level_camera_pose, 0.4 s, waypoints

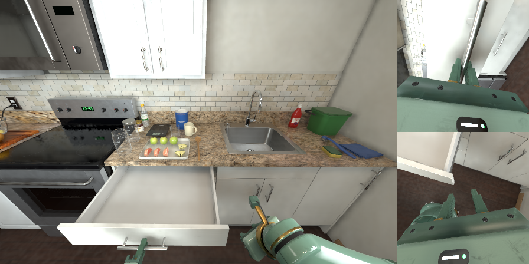R 171 502 231, -6 87 50, 87 -20 45, 40. L -225 666 265, 0 21 98, 0 98 -21, 12. Base. Head 0 28. Camera 716, 0 47 88, 100 0 0
R543625308494587550587480545040 L444667316500521598500598479012 B500500500 E500500

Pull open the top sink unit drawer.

L444666313500521598500598479008 E500501
